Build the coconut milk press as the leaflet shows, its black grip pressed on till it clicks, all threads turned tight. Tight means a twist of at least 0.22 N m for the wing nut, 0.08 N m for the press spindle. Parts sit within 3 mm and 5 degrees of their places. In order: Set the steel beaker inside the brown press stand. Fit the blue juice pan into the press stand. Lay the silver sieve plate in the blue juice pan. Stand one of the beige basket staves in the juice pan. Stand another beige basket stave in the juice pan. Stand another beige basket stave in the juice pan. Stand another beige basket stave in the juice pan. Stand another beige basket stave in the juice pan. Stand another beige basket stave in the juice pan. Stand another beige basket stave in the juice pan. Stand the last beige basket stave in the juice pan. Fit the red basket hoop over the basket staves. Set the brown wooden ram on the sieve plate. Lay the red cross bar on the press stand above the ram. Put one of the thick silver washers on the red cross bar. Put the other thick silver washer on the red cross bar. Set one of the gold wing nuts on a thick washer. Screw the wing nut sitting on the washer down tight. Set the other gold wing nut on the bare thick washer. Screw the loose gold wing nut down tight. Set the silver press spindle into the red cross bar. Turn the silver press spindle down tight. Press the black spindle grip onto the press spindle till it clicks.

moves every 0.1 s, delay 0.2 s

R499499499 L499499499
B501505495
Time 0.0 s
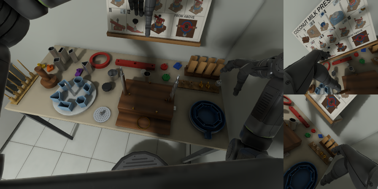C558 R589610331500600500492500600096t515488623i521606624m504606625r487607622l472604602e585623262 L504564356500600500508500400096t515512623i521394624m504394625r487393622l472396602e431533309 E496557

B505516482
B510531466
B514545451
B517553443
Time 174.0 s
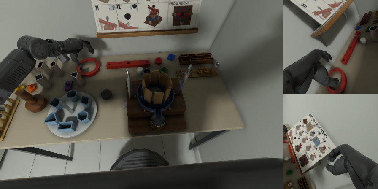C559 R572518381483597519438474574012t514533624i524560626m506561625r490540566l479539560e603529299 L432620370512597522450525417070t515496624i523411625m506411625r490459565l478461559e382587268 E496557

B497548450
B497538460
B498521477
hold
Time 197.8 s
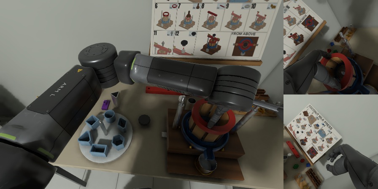C547 R622521335492597524471474592012t514533624i524560626m506561625r490540566l479539560e618542259 L558596312501600502448502415096t516509624i524397625m506398625r490460566l478461559e472555323 E518543

Le497474500
Le499466498
Le500464496
Le501464494
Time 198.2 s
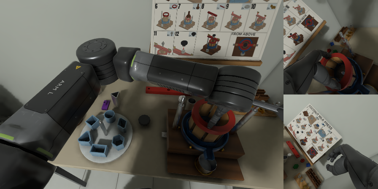C547 R622521335492597524471474592012t514533624i524560626m506561625r490540566l479539560e618542259 L558596312501600502447502415096t515509624i524397625m506397625r490460566l478461559e472551323 E518543

Lt500499500m500500501e501467493
hold
hold
hold
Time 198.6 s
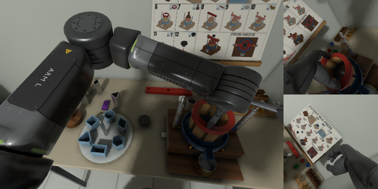C547 R622521335492597524471474592012t514533624i524560626m506561625r490540566l479539560e618542259 L559596313501600502447502415096t515509624i524397625m506397625r490460566l478461559e472536321 E518543

L498497500498500501500
Re500501500 L497488501t500493502i500503500m501504501e497492499
L494479502498501501500t500488501i500508500m500510500e492488499
L489473501499503500500t500486501i500512500m500511500e485485500
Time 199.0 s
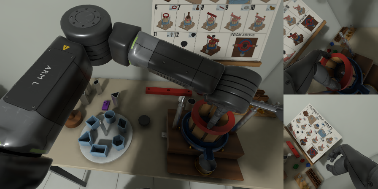C547 R622522335492597524471474592012t514533624i524560626m506561625r490540566l479539560e618542259 L558596312500600501447501415096t515508624i524397625m506397625r490460566l478461559e472535320 E518543

L478476502499504499500i500511500m500511500
L465484504499505499500t499492499i500511500m500512500
L453491508499505500500t499491500i500511500m500512500
L445495511499505501500t500498500i500501500m500501500
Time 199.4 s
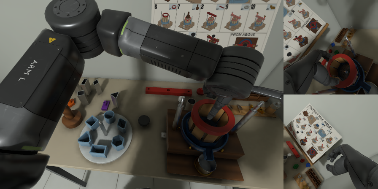C547 R622521335492597524471474592012t514533624i524560626m506561625r490540566l479539560e618542259 L554588313500600500445500417071t516495625i524409626m506408626r490460566l478461559e465530320 E518543

L442498512499504501500t501493500i500503500m500503500r500499498l501499499e436502502
L441501512499504500500t500498500i500503500m500503500r500500501l500499501e433504497
L440503513499504500500r500500501l500500501
L441504514499504501500t500499500i500502500r500500501l500500501
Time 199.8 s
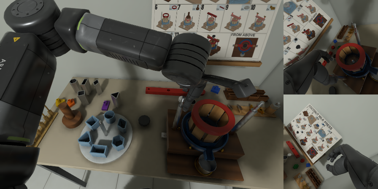C547 R622521335492597524471474592012t514533624i524560626m506561625r490540566l479539560e618542259 L535585317500600498440499420058t515488625i524416626m506416626r490460565l479461559e444530322 E518543

L441506515499504501500t500493499i500503500m500504499r500500498l500500498
L441507515499504501500t500500499i500501500m500500499r499500500l501500500
L441508515499503501500t500501500m500499500e438517471
L441509514499503501500r500500501l500500501e442517466
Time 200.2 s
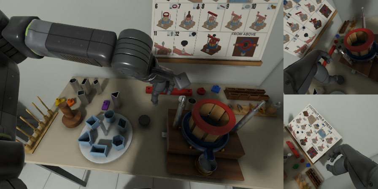C547 R622521334492597524471474592012t514533624i524560626m506561625r490540566l479539560e618542259 L512587323500600497435498424049t515484625i524421626m506421625r490460566l478461559e417535318 E518543

L442510513500503500500e445519461
L442510511500503500500i500499500
L442511510500503500500
L441512510500503501500
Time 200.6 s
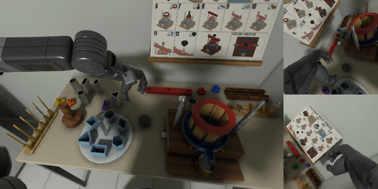C547 R622521334492597524471474592012t514533624i524560626m506561625r490540566l479539560e618542259 L489591328499600496432497427050t515485625i524421626m506420625r490460566l478461560e393542305 E518543

L442513509500503500500
L442513507500504500500
L442514506
L443514505501503501500
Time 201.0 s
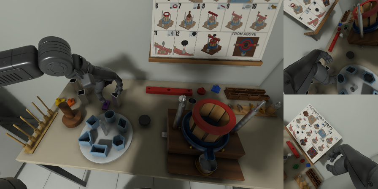C547 R622521334492597524471474592012t514533624i524560626m506561625r490540566l479539560e619542259 L466595332499600496429497430050t515485625i524421626m506420625r490460566l478461560e377550286 E518543

L442515505501503501500
L443515504501504500500
Re500500499 L443516503e492511465
L444516502501503500500
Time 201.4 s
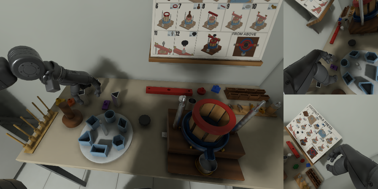C547 R622521335492597524471474592012t514533624i524560626m506561625r490540566l479539560e619542259 L444601335499600497426497433050t515485625i524421626m506420625r490460566l478461560e369556268 E518543

L450514502501503500500
L458512501
L471508501500502501500
L481505501
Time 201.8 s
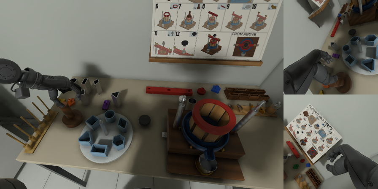C547 R622521335492597524471474592012t514533624i524560626m506561625r490540566l479539560e619542259 L422608336500600498423499436050t515485625i524421626m506420625r490460566l478461560e367559255 E518543

L491502500
hold
hold
L501499499501500500500
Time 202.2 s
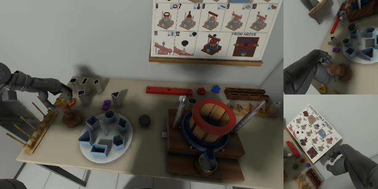C547 R622521335492597524471474592012t514533624i524560626m506561625r490540566l479539560e619542259 L413611337499600498422498437050t515485625i524421626m506420625r490460566l478461560e366560252 E518543

hold
hold
hold
hold
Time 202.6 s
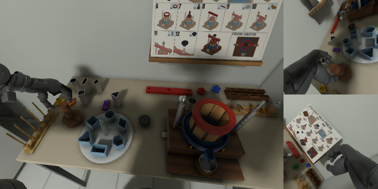C547 R622521335492597524471474592012t514533624i524560626m506561625r490540566l479539560e619542259 L413611337499600499422499437050t515485625i524421626m506420625r490460566l478461560e366560252 E518543

hold
L502499500
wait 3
L501505500
L501511500
L501514499
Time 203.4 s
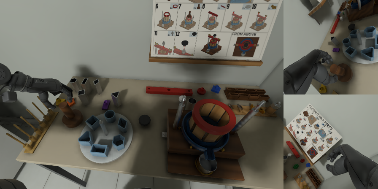C547 R622521335492597524471474592012t514533624i524560626m506561625r490540566l479539560e619542259 L413611337499600499422499437050t515485625i524421626m506420625r490460566l478461560e366560252 E518543

L501511499501500499500
L501506499
hold
hold
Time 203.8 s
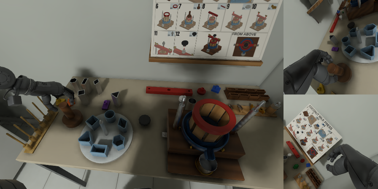C547 R622521335492597524471474592012t514533624i524560626m506561625r490540566l479539560e619542259 L413616337500600499422499437050t515485625i524421626m506420625r490460566l478461560e366559252 E518543

Lt500497500i500503500m500503500
Lt500491500i500509500m500509500
Lt500488500i500512500m500512500
Lt500488500i500513500m500512500
Lt500497499i500502499m500501499
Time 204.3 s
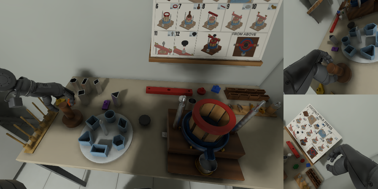C547 R622521335492597524471474592012t514533624i524560626m506561625r490540566l479539560e619542259 L413616337500600499422500437044t515483625i524424626m506424625r490460566l478461560e366559252 E518543

Lt501489497i499504498m500503498r500500498l501500498
Lt502478493i498508497m500508496r500500497
Lt503473491i498512496m499512495l501500497
Lt502476492i498513497r500500497
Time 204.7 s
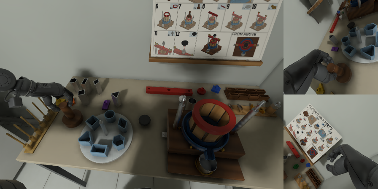C547 R622521335492597524471474592012t514533624i524560626m506561625r490540566l479539560e619542259 L413616337500600499422500437031t515476624i524431625m506430625r490460566l478461559e366559252 E518543

Lt502475491i498515496m499514495r500500497l501500497
Lr500500497
Lt502475492r500500497l500500498
Lr500500497l500500498
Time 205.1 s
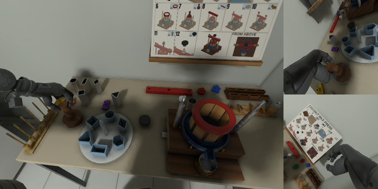C547 R622521335492597524471474592012t514533624i524560626m506561625r490540566l479539560e619542259 L413616337500600499422500437028t515474624i523431625m505431624r490460562l479461556e366559252 E518543

hold
L500494500t502474491r500499498l500499498
L500485500e501503499
L502474500e500503499
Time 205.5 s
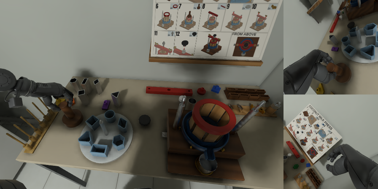C547 R622521335492597524471474592012t514533624i524560626m506561625r490540566l479539560e619542259 L413616337500600499422500437028t515474624i523432625m505431624r490460559l479461553e366559252 E518543

L505465499500501501500r499499499l500499499e500503501
L514460500500502501500
L526458502500504501500
L539460504500505500500t501474491r500498499l500499499
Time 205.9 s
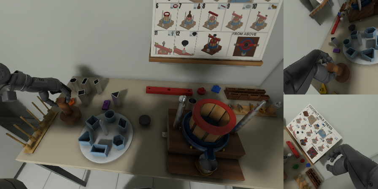C547 R622521335492597524471474592012t514533624i524560626m506561625r490540566l479539560e619541259 L414608337500600499422500437028t515474624i523432625m505431625r490459557l479460552e366560252 E518543

L548463504499505500500
L554469504499505500500
L556473503500505500500
L557476502500505499500
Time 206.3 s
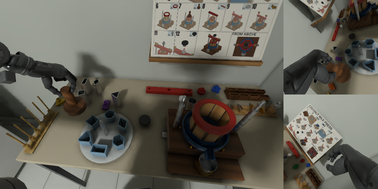C547 R622521335492597524471474592012t514533624i524560626m506561625r490540566l479539560e619542259 L427593338499600499419499442028t515474624i523432625m505431625r490457556l478458551e368558261 E518543

L558477501500505499500
L559478501500504499500
L559479500500504500500e525480542
L559480500500504499500e529477541
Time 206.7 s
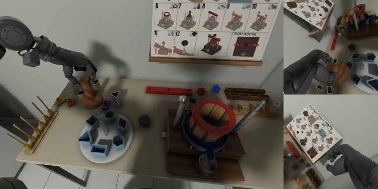C547 R622521335492597524471474592012t514533624i524560626m506561625r490540566l479539560e619542259 L449584340500600498415499448028t514474624i523432625m505431625r490457556l478458551e373552278 E518543

L560480499500505499500e531477540
L559482498501505499500e535478538
L559481497501504499500
L559482496501504499500
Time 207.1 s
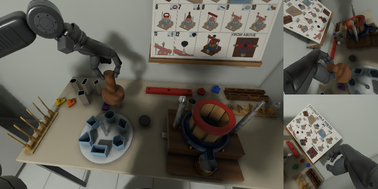C547 R622521335492597524471474592012t514533624i524560626m506561625r490540566l479539560e619542259 L472577340500600498412499453028t514474624i523432625m505431625r490457556l478458551e384544295 E518543

L559483496501504499500
L559484495501504499500
L560484493501504498500e548481524
L559485490501504498500e548480519
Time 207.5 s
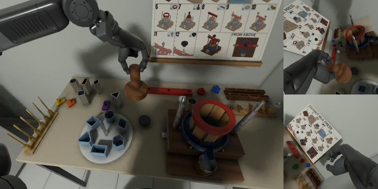C547 R622521335492597524471474592012t514533624i524560626m506561625r490540566l479539560e619542259 L496570339500600499409500458028t514474624i523432625m505431625r490457556l478458551e400536308 E518543

L557485488501504498500
L556486484501504499500
L554487480501504499500
L551488476501505499500e548484505
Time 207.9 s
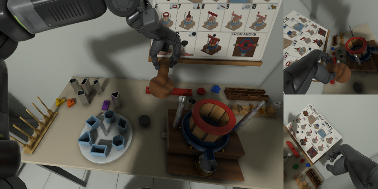C547 R622521334492597524471474592012t514533624i524560626m506561625r490540566l479539560e618542258 L519565336502600500407502463028t514474624i523432625m505431625r490457556l478458551e419529316 E518543

L549491472500505499500
L545494469499504500500
L544499465499504500500
L537504467499504501500
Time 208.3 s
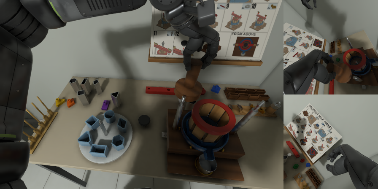C547 R622521334492597524471474592012t514533624i524560626m506561625r490540566l479539560e618542258 L540561327502600500405502469028t514474624i523432625m505431625r490457556l478458551e437523319 E518543

L529509471498504500500e532499498
L518512480498503500500e522502499
L508514489e511505501
L502511496e506504501
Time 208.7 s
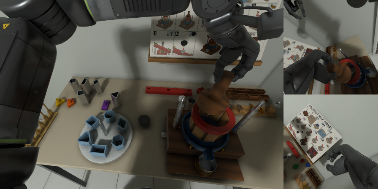C547 R622521334492597524471474592012t514533624i524560626m506561625r490540566l479539560e618542259 L556562315501600498403500475028t514474624i523432625m505431625r490457556l478458551e453521319 E518543

L499505499
hold
hold
L498498499
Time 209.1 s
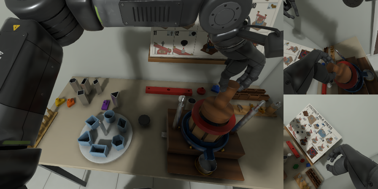C547 R622521334492597524471474592012t514533624i524560626m506561625r490540566l479539560e618541259 L558567312501600497403500476028t514474624i523432625m505431625r490457556l478458551e456522319 E518543

hold
L498503499
L497511499
L497521499
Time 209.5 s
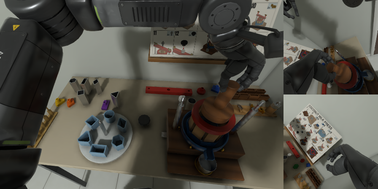C547 R622521334492597524471474592012t514533624i524560626m506561625r490540566l479539560e618541259 L558567312501600497403500476028t514474624i523432625m505431625r490457556l478458551e456522319 E518543

L497529499
L498534499
L498535499e503515505
L499530499e503510503
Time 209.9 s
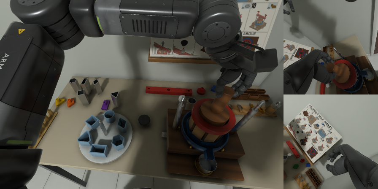C547 R622521334492597524471474592012t514533624i524560626m506561625r490540566l479539560e618541259 L558574312501600497403500476028t514474624i523432625m505431625r490457556l478458551e456526320 E518543

L499522499e504508502
L499513499
hold
L498500499
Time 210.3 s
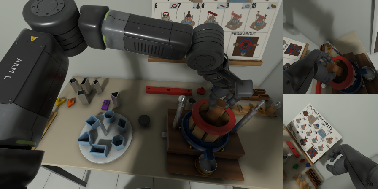C547 R622521334492597524471474592012t514533624i524560626m506561625r490540566l479539560e618541258 L558587312501600497403500476028t514474624i523432625m505431625r490457556l478458551e456530322 E518543

hold
hold
hold
hold
L498498500
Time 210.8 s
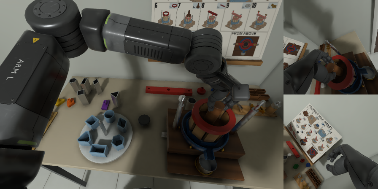C547 R622521334492597524471474592012t514533624i524560626m506561625r490540566l479539560e618541259 L558589312501600497403500476028t514474624i523432625m505431625r490457556l478458551e456531322 E518543

L497498499
hold
hold
hold
L499499500
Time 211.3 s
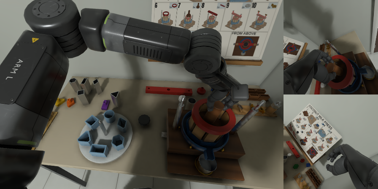C547 R622521334492597524471474592012t514533624i524560626m506561625r490540566l479539560e618541259 L557588312501600497403500476028t514474624i523432625m505431625r490457556l478458551e456531322 E518543

L499501500
L500503500
L500504500
L499504500
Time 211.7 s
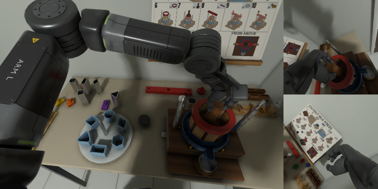C547 R622521334492597524471474592012t514533624i524560626m506561625r490540566l479539560e618541259 L557589312501600497403500476028t514474624i523432625m505431625r490457556l478458551e456531322 E518543

L499504499
L499504499
L499504499
L498504499
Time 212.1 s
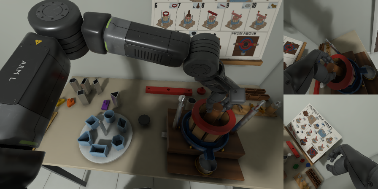C547 R622521334492597524471474592012t514533624i524560626m506561625r490540566l479539560e618541259 L558591312501600497403500476028t514474624i523432625m505431625r490457556l478458551e456532322 E518543

L498504499
L499504500
L499504500
L499504499
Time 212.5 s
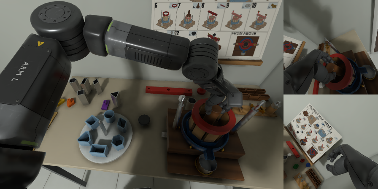C547 R622521334492597524471474592012t514533624i524560626m506561625r490540566l479539560e618541259 L558594312501600497403500476028t514474624i523432625m505431625r490457556l478458551e456534323 E518543

L498504499
L498504499
hold
L499498499
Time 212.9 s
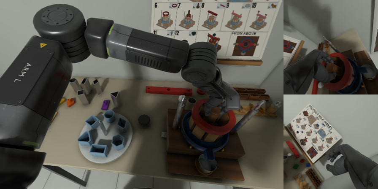C547 R622521334492597524471474592012t514533624i524560626m506561625r490540566l479539560e618541259 L558596312501600497403500476028t514474624i523432625m505431625r490457556l478458551e457535323 E518543

L499498500
hold
hold
hold
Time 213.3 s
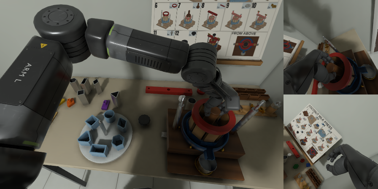C547 R622521334492597524471474592012t514533624i524560626m506561625r490540566l479539560e618541259 L558596312501600497403500476028t514474624i523432625m505431625r490457556l478458551e457535323 E518543

hold
Lt502479494i498512497m501510497
L499499500t501492498i499505499m500504499
Lt500501500i500499500m500499500
Lt500501500i500499500
Lt500501500i500498500m500498500
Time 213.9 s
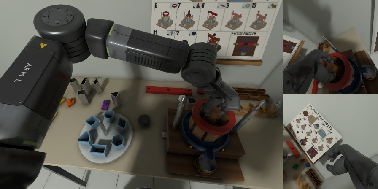C547 R622521334492597524471474592012t514533624i524560626m506561625r490540566l479539560e618541259 L558596312501600497403500476029t514475624i523431625m506431625r490457556l478458551e457535323 E518543

Lt500501500i500498500m500498500
Lt500505500i500495500m500495500r500500501l500500501
Lt500509500i500492500m500493500r500502504l500502504
Lt500507500i500494500r500501503l500501503
Lm501497500r500502506l501502505
Lr500500504l501500503
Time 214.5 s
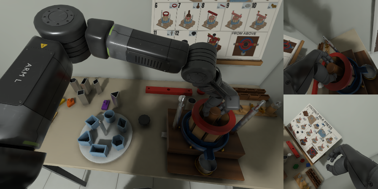C547 R622521334492597524471474592012t514533624i524560626m506561625r490540566l479539560e618541259 L558596312501600497403500476041t514481624i523425625m505425625r490458557l478459552e457535323 E518543

Lr500500504l500500503
Lt501500500r500500502l500500502
Lr500500502
hold
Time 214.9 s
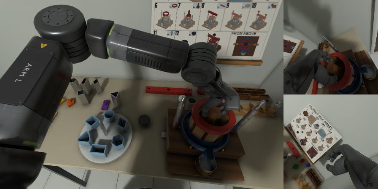C547 R622521334492597524471474592012t514533624i524560626m506561625r490540566l479539560e618541259 L558596312501600497403500476048t514485624i523422625m506422625r490459563l478460557e457535323 E518543

Lr500500502l501500501
L498495499r500501501
L498488499r500501501
L498483500500499500500l500501501
L498484501499495499500
L496490506499491498500
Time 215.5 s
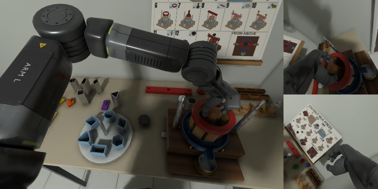C547 R622521334492597524471474592012t514533624i524560626m506561625r490540566l479539560e618541259 L558594312501600497403500476048t515485624i523422625m506422625r490460566l479460559e456534323 E518543

L491495513499487497500
L486501523499485496500
L482505531498483495500
L481510536498482495500e480506502
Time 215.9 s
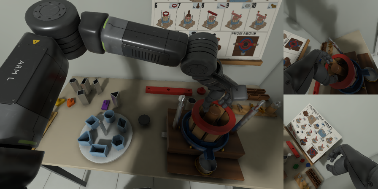C547 R622521334492597524471474592012t514533624i524560626m506561625r490540566l479539560e618541259 L556590315503600496406502465048t515485624i523422625m506422625r490460566l479461559e454532323 E518543

L481515537499482496500e483508502
L482521537499482496500
L483527537499482496500
L484530539500481495500
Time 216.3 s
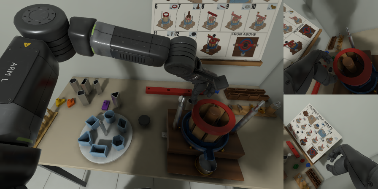C547 R622521335492597524471474592012t514533624i524560626m506561625r490540566l479539560e618542259 L550595328511599496417507444048t515485624i523422625m506422625r490460566l479461559e446535324 E518543

L485532540501481495500
L486533540501481495500
L487534540501481495500e500527503
L488534541501481495500
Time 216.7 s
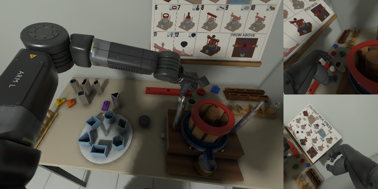C547 R622522335492597524471474592012t514533624i524560626m506561625r490540566l479539560e618542259 L545607344518598498434511425048t515485624i523422625m506422625r490460566l479461559e442545326 E518543

L489534541501481496500
L489532542502481496500
L488532541503481495500
L488530538503482495500e509527498
